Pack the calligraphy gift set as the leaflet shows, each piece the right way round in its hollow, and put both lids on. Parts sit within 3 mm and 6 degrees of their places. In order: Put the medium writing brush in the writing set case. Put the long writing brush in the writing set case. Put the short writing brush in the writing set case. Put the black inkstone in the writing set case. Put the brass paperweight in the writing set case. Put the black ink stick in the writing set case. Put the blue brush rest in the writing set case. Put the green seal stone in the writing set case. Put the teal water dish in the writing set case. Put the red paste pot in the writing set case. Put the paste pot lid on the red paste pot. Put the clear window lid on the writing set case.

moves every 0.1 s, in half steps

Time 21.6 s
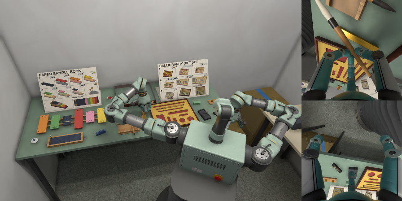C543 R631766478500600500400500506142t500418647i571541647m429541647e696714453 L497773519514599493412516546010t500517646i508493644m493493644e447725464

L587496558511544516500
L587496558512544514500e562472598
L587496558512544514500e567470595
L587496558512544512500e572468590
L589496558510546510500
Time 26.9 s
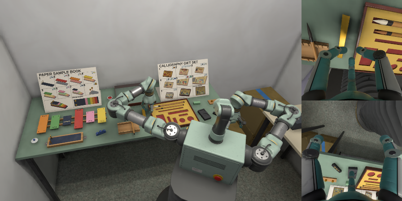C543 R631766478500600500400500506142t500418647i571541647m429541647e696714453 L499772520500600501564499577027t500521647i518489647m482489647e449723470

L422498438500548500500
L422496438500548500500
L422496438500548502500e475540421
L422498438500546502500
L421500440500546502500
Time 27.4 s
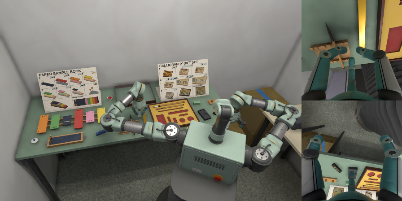C543 R631766478500600500400500506142t500418647i571541647m429541647e696714453 L482772507501600501586499551027t500521647i518489647m482489647e443732451

L427508443500546502500
L438520451498544502500
L456530464500536500500
L475536479500524500500
L492530490500514500500
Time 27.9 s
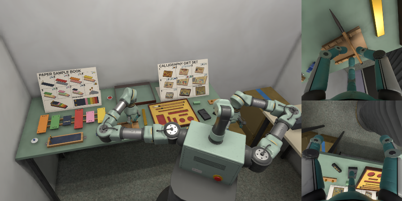C543 R631766478500600500400500506142t500418647i571541647m429541647e696714453 L470776498501600500597499526027t500521647i518489647m482489647e440735436

L499518496
hold
hold
R501498496
hold
L502498498
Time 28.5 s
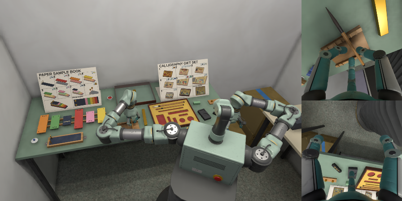C543 R631766478500600500400500506142t500418647i571541647m429541647e696714453 L469780497501600500598499522027t500521647i518489647m482489647e440735435

L500504498
L500510500
L500518498
L500522498
L500522498
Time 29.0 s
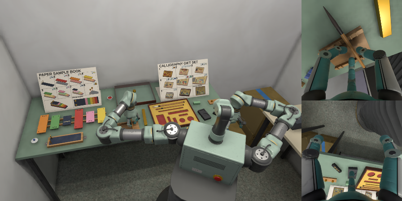C543 R631766478500600500400500506142t500418647i571541647m429541647e696714453 L469783497501600500598500522027t500521647i518489647m482489647e440736434

L500518498
L500510498
hold
hold
hold
Lt500496500i496502500m504502500
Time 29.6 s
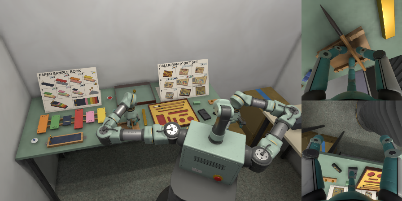C543 R631766478500600500400500506142t500418647i571541647m429541647e696714453 L469786497501600500598499522027t500521647i518489647m482489647e440737434

Lt500495500i491505500m509505500
Lt500495500i496503500m504503500
Lt500495500i495503500m505503500
Lt500499499i499501499m501501499
Lt500496498i494504497m506504497
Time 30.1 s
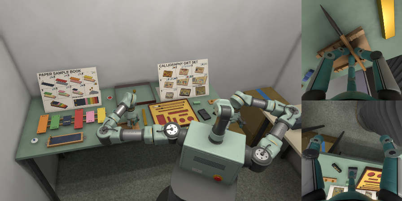C543 R631766478500600500400500506142t500418647i571541647m429541647e696714453 L469786497501600500598499522014t500516647i512493647m488493647e440737434

Lt500494497i491506495m509506495
Lt500493497i493505496m507505496
L502492498i495504497m505504497
L502470498500492500500
R502498498 L508448501500484500500
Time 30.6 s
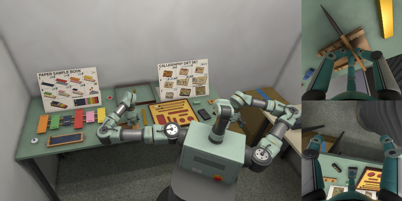C543 R631766478500600500400500506142t500418647i571541647m429541647e696714453 L469783498501600500597499524007t500515646i507494644m493494644e440737434

L527436511500472500500
L549440521500462500500
L569456532500456500500
L581472538498454500500
L586484541498454500500
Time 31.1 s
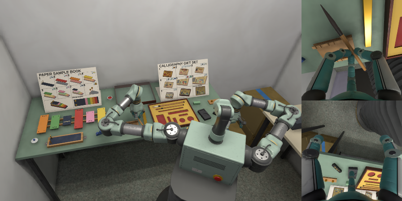C543 R631766478500600500400500506142t500418647i571541647m429541647e696714453 L481774504501600500587500550006t500515646i507494644m493494644e441733446

L586492541500454500500
L586494541500452502500
L588496540500452500500
L588496542500452500500
L588498542502452500500
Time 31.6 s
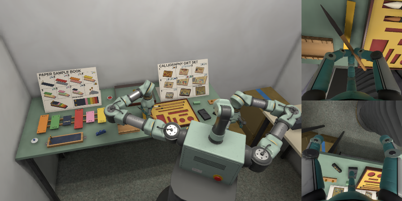C543 R631766478500600500400500506142t500418647i571541647m429541647e696714453 L499774513500600500565500576006t500515646i507494644m493494644e447726465

L588498542502452500500e548450584
L588498542502452500500
L586494541502452500500
L586496541500454500500
L586496541500454498500
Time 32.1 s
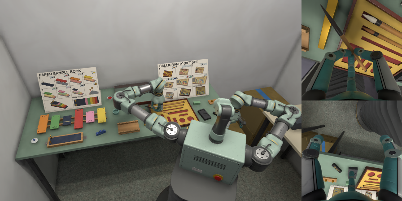C543 R631766478500600500400500506142t500418647i571541647m429541647e696714453 L517774523499600500535501594006t500515646i507494644m493494644e458716483

L588498542500454498500
L588498542502452498500
L588498542502452500500
L588502542502452500500
L584510541500454500500e577492560
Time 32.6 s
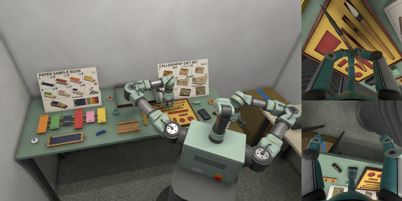C543 R631766478500600500400500506142t500418647i571541647m429541647e696714453 L535774533499600500501500600006t500515646i507494644m493494644e472713498

L573526535500456498500
L558538526500460500500
L536544514502468500500
L517540505502478500500
L504526499
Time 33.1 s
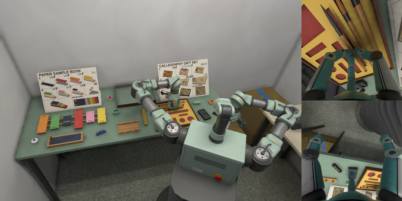C543 R631766478500600500400500506142t500418647i571541647m429541647e696714454 L545782538499600500477500597006t500515646i507494644m493494644e483715506

hold
L500502498
hold
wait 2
L503496496500500502500
L505498497499500506500
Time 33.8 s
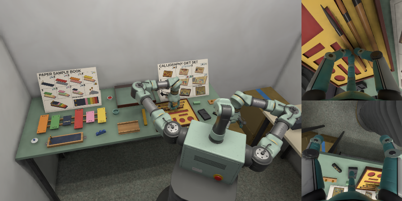C543 R631766478500600500400500506142t500418647i571541647m429541647e696714454 L545784538499600500476500597006t500515646i507494644m493494644e483716506

L505498497499500508500
L502502498498500510500
L500506498
L500508498
L503506496
